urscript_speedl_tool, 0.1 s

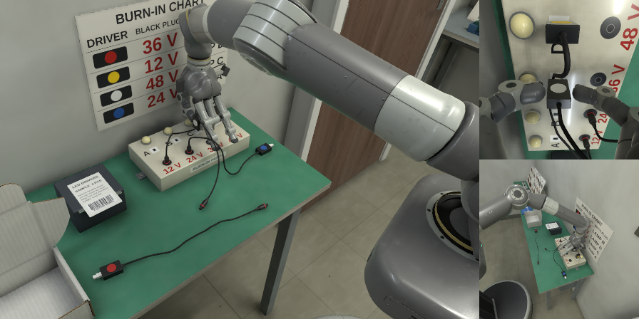R -61 679 886, 0 100 -6, 64 -5 -77, 32, tips 0 -29 158, 30 121 160, 0 26 160, -30 119 161. Base. Camera 754, 6 67 74, 100 -8 0

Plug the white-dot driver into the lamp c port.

speedl(in_tool([0.000, 0.006, -0.072, 0.00, 0.00, 0.00]), a=5)
rq_move(194)
set_thumb([0.000, 0.000, 0.000])
set_index([0.000, 0.007, -0.013])
set_middle([0.000, 0.000, 0.000])
set_ring([0.000, 0.000, 0.000])
set_base([0.000, 0.000, 0.00])
